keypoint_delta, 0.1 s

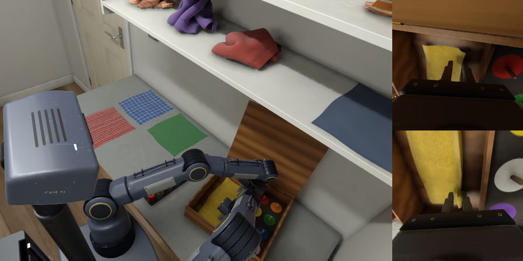R 217 1003 488, -21 97 15, 78 26 -57, 19. L 318 1002 625, -21 97 14, 79 25 -56, 23. Base. Camera 1835, 7 70 71, 99 -10 0

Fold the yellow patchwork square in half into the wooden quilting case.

R500500500497499502504501497 L500500500500500500500500500 B500500500
